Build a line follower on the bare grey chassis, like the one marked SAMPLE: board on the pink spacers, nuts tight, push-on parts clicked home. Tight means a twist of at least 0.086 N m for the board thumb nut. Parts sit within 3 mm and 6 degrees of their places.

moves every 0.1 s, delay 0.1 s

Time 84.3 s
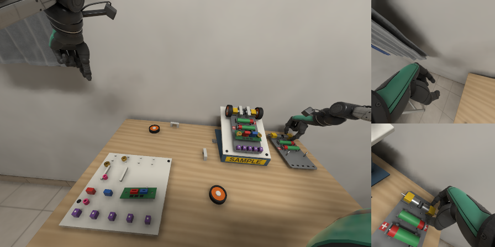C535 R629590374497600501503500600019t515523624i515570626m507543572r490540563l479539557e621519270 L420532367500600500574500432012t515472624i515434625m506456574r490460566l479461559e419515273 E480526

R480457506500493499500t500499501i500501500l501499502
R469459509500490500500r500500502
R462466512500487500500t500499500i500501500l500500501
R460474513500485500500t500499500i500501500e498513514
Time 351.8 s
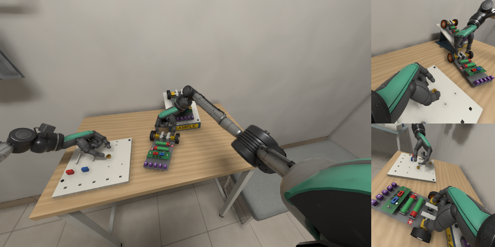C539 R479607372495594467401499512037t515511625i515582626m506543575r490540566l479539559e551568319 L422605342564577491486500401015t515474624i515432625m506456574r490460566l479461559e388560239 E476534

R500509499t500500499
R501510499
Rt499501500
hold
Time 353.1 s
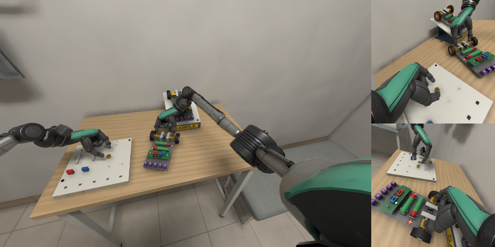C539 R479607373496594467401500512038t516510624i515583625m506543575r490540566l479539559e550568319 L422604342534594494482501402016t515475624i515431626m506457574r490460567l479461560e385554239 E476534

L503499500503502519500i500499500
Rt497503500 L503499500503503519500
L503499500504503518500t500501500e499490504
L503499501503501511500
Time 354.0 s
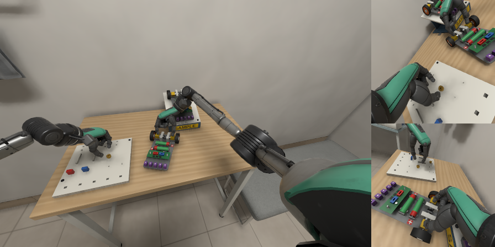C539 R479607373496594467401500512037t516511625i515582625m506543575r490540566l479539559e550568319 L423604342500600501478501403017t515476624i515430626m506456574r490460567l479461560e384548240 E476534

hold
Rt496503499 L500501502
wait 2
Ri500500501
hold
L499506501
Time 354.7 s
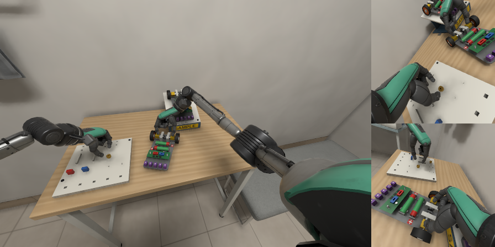C539 R479607373496594467401500512037t515511624i515582625m506543575r490540566l479539559e550568319 L423604342500600501478501403017t515476624i515430626m506456574r490460567l479461560e384548240 E476534

Rt495504500 L499516501499501500500
L500521501
L500520501
Rt495504501 L500514501
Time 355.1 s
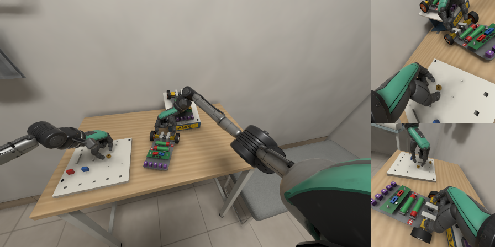C539 R479607373495594467401499512037t515511624i515582626m506543575r490540566l479539559e551568319 L423609342500600501477501403017t515476624i515430626m506456574r490460567l479461560e385550241 E476534

L500507501
hold
L500501501
Lt500496501i500506500
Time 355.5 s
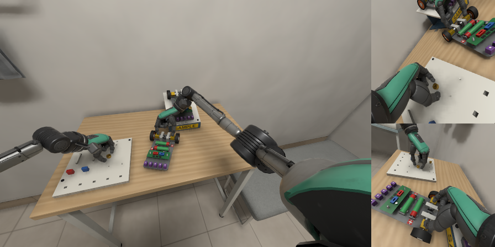C539 R479607373496594467401500512037t515511625i515582626m506543575r490540566l479539559e550568320 L423612342500600501477501403017t515476624i515430626m506456574r490460567l479461560e385551241 E476534

hold
Rt495504499 Lt500495500i500507499
Lt500494500i500507500
Lt500494500
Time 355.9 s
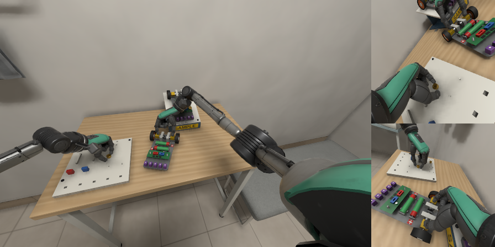C539 R479607373496594467401500512037t515511625i515582626m506543575r490540566l479539559e550568320 L423612342500600501477501403011t515472625i515436626m506456574r490460567l479461560e385551241 E476534

Ri500500499 Lt500495500i501505500
Lt500498499r500500499
Lt500494497i501508497m500500498r500500498l500500498
Lt501489496i502511496m500500497r500500497
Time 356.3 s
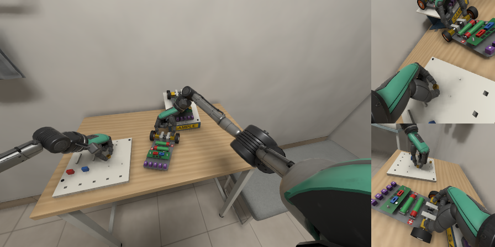C539 R479607373496594467401500512037t515511624i515582625m506543575r490540566l479539559e550568319 L423612342500600501477501403006t515469625i516440626m506456574r490460567l479461560e385551241 E476534

Ri500500501 Lm500500497r500500497l501500497
Lm500500497r500500497
Li501509497m500500497r500500497l501499497
Lm500500497r500500497
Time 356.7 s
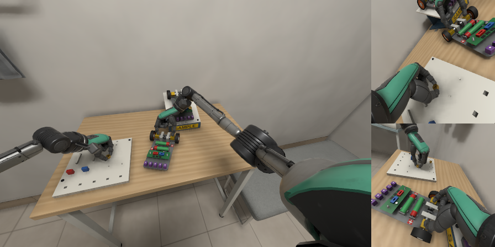C539 R479607373496594467401500512037t515511624i515582625m506543575r490540566l479539559e550568319 L423612342500600501477501403004t515468624i517441625m506456571r490460563l479461557e385551241 E476534

hold
Lt502489497m500500497r500500497l500500498
L500494501
L500482502
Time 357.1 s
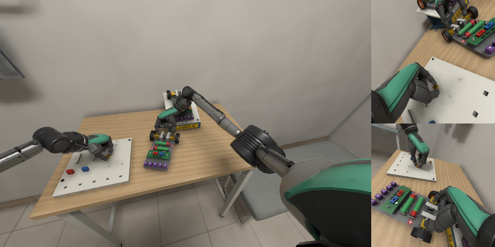C539 R479607373496594467401500512037t515511624i515582626m506543575r490540566l479539559e551568319 L423612342500600501477501403005t515468624i516441625m506456568r490460560l479460555e385551241 E476534

L505470502500499500500m500500497r500499498l500499498
Ri500501499 L515464502500497500500
L528470502500493500500e503488511
L541483502499489500500m500499498r499499499l500499499e508493518
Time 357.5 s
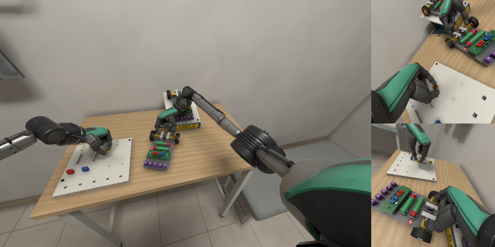C539 R479607373496594467401500512037t515511624i515582625m506543575r490540566l479539559e551568319 L425601342500600501479501402005t515468624i516441625m507456564r490459557l479459552e384548241 E476534

L549494502499486500500e514500525
Ri500500501 L551499503500485500500e519504529
L551500503500485500500r500498499
L551500502500486500500
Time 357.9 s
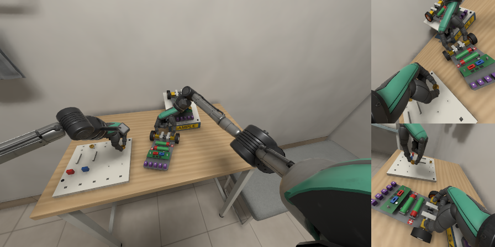C539 R479607373496594467401500512037t515511624i515583625m506543575r490540566l479539559e550568320 L444597342500600501497501400005t515468624i516441625m507455563r490459557l478458551e390547251 E476534

L551501501500486500500
Ri500499500 L551501502500486500500
L551503502500486500500e540503533
Rt495504500 L550505502500486500500e543503530
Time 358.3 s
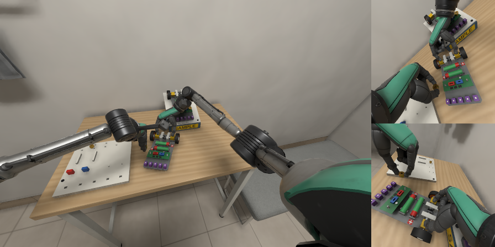C539 R479607373496594467401500512037t515511624i515583626m506543575r490540566l479539559e550568319 L463597342500600501516501401005t515468624i516441625m507455563r490457556l478458551e402550264 E476534

L541510502500488500500e539506523
L528518501500493500500e528509513
L514519501500497500500
Rt496504500 L504511501500499500500
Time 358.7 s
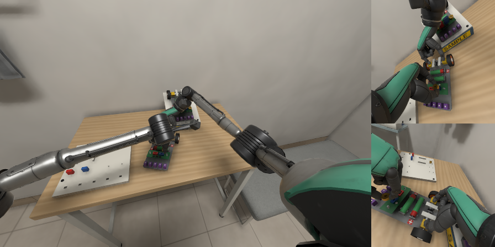C539 R479607373496594467401500512037t515511624i515583626m506543575r490540566l479539559e550568319 L483601342500600501534501406005t515468624i516441625m507455563r490457556l478458551e417552274 E476534

hold
Rt496504500i500500499
Lt503489497
L500501502
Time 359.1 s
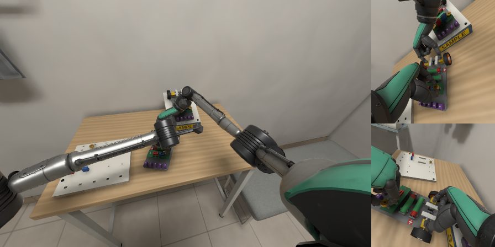C539 R479607373496594467401500512037t515511624i515582625m506543575r490540566l479539559e550568319 L484603342500600501535501406005t515468624i516441625m507455563r490457556l478458551e419554274 E476534

L501504503499500502500
Ri500500501 L501507503
Rt497503500 L500508502
L499507501
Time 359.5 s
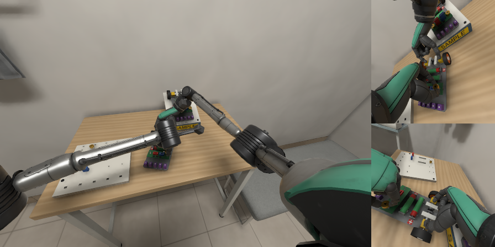C539 R479607373496594467401500512037t515511624i515582625m506543575r490540566l479539559e550568320 L484605343498600501535501406005t517468624i516441625m507455563r490457556l478458551e421554274 E476534

hold
L500501501
hold
Ri500501500
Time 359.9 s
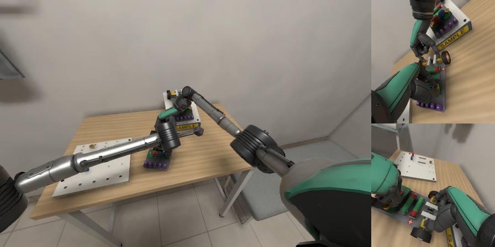C539 R479607373496594467401500512037t515511624i515582626m506543575r490540566l479539559e550568319 L484606343498600501535501406005t517468624i516441625m507455563r490457556l478458551e421555274 E476534

L500502501t501486496i502513495
Rt497503500 L501504500500501498500i502514495
L501504500500513498500i502513495
L500503500500534499500t501488497i502512496e474494488
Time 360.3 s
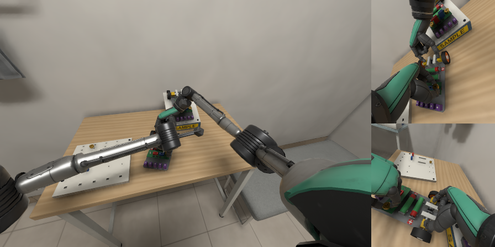C539 R479607373496594467401500512037t515511624i515582626m506543575r490540566l479539559e550568319 L485607343499600501535501406005t516468624i516441625m507455563r490457556l478458551e420555274 E476534

L500502500500549500500
L500500501500554499500t501490497i501512496
Rt497503500 L500501501499552499500t501491498i501510497e480484492
Ri500501499 L500501501500547500500t501493498i501509497
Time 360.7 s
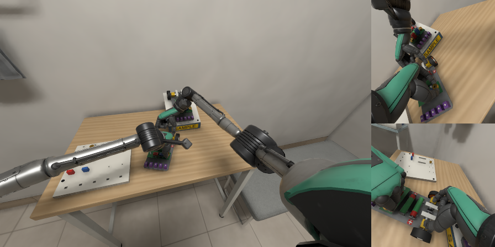C539 R479607373496594467401500512037t515511624i515582626m506543575r490540566l479539559e550568320 L485608343499600501475501403004t516467624i516441626m507455563r490457556l478458551e410553269 E476534

L499500502500542499500t501495499i501506498
L499500502500528499500t500498499i500502499
L500500502500512499500t499500500i500499500
Ri500500501 Lt499501500
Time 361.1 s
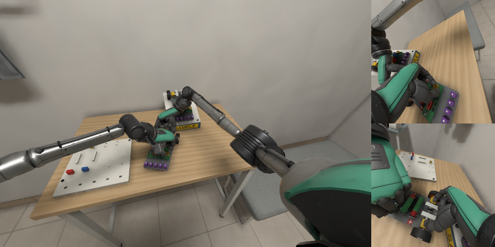C539 R479607373496594467401500512037t516511624i515583625m506543575r490540566l479539559e550568319 L485608343500600501426500433006t517468625i516440625m507455563r490457556l478458551e407549268 E476534

Ri500499501 Lt499501500i500498500
L499500501500500500500t499502500i499498500
Lt499503500i499496500
hold
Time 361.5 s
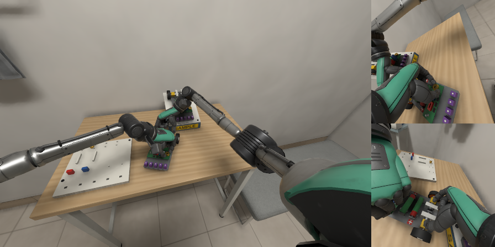C539 R479607373496594467401500512037t516511624i515583625m506543575r490540566l479539559e550568319 L485608343500600501424501435009t517470625i515438625m507455563r490457556l478458551e407549268 E476534

Lt500501500i500497500m500501505r500502504l501502502
Rt498503500 L500501501500494500500t499500500m500501504r500501504l501503503
L500501500499477499500m500501508r500502507l500502505e499514495
L499500500499462499500m500500505e501522494
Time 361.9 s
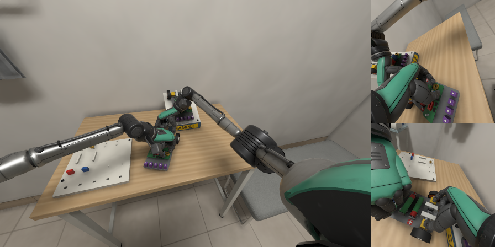C539 R479607373496594467401500512037t516511624i515583626m506543575r490540566l479539559e550568319 L485608343500600501426501433012t516472625i515434626m507456566r490459559l479460553e407549268 E476534

L499499500500454500500r500500504l500500503
L501498501500452500500m500500502r500500502
L501499501500451500500m500500502r500500502l501500502
L501500501500451501500t500495500i500505500m499500503r500501502l501500502
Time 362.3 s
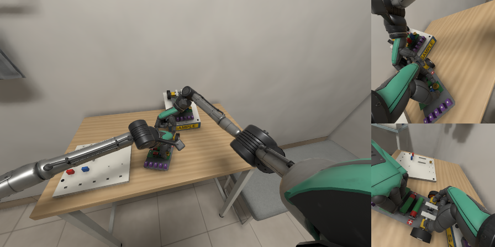C539 R479607373496594467401500512037t516511624i515583626m506543575r490540566l479539559e550568320 L485607342501600500469500405012t515472625i515434626m507456571r490459564l478461557e410556268 E476534

L501500501500451501500t500494500i500506500e537507517
L501500501500457501500t500497500i500504500l500500501
Rt498504500i500499499 L501500501500475501500t500494498i501506498
L500501500500498501500t502489497i502510497m500500497r500500497l500499498
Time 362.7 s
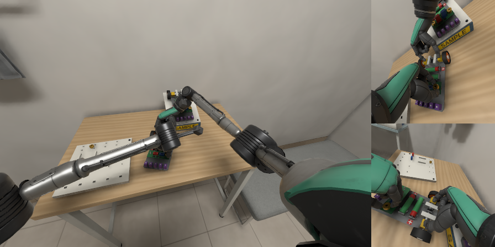C539 R479607373496594467401500512037t516511624i515583626m506543575r490540566l479539559e550568319 L485607343501600501538500408007t515469625i515438626m506456574r490460566l479461559e423560273 E476534

L499501500500526501500t502486495i502513495l501500497
Rt497503500 L499501501500546501500t502486495i502514495r500500497l501500497e464491486
Ri500501501 L499500501500555500500m500500497r500500497l501500498
L499500501499555500500t500486496r500500497l500500498
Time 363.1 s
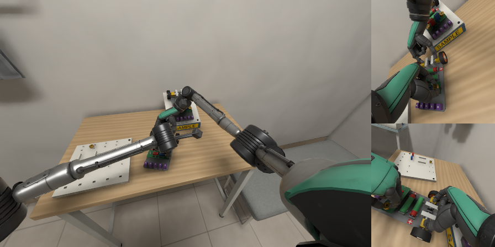C539 R479607373496594467401500512036t516512624i515582625m506543575r490540566l479539559e550568319 L485607342500600501528501404004t516467624i516439625m506456571r490460563l479461557e417558271 E476534

L499500501500552499500m500500497r500500497l500500498e476486490
L499500501500549499500m500500497r500500497l500500498
L499500501500546499500
L499500502500544499500t499487496m500500497r500499498l500499498
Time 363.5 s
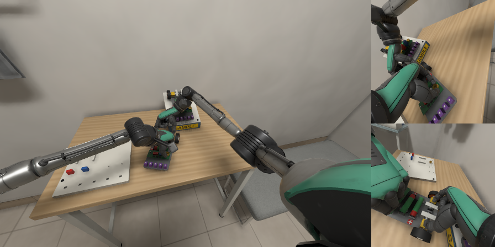C539 R479607373496594467401500512037t516511624i515582626m506543575r490540566l479539559e550568319 L485607342499600500446500416004t517466624i516439625m506456568r490460560l479461554e407553267 E476534

L500500501500538498500t499491497i501509497m500500499e508502505
L500500501500523498500t500498499i500502499m500500501r500500501l500500501
L500500501500504499500t500501500i500499500
Ri499501500 L500501501500481500500t500501500i500499500e494500495
